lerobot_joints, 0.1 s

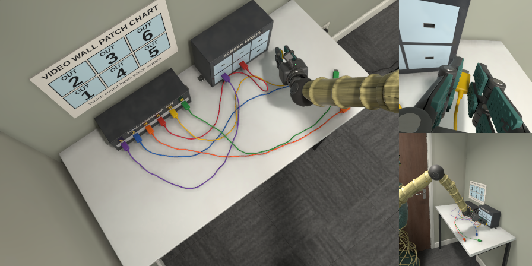R joints 135 25 2 103 23 37 147, 911 -481 91, 81 -34 -48, -39 -92 0, 19. Torso joints 528. Base. Camera 478 51 1185, 31 -11 -94, -54 -84 -8
{"j1.pos": 134.8, "j2.pos": 25.5, "j3.pos": 1.7, "j4.pos": 102.6, "j5.pos": 23.2, "j6.pos": 36.6, "j7.pos": 146.5, "grip.pos": 17, "t1.pos": 527.6, "forward.pos": 0.0, "left.pos": 0.0, "turn_left.pos": 0.0}

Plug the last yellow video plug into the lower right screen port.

{"j1.pos": 135.7, "j2.pos": 30.8, "j3.pos": 3.9, "j4.pos": 102.9, "j5.pos": 11.5, "j6.pos": 32.0, "j7.pos": 145.8, "grip.pos": 0, "t1.pos": 527.2, "forward.pos": 0.1, "left.pos": 0.0, "turn_left.pos": 0.0}
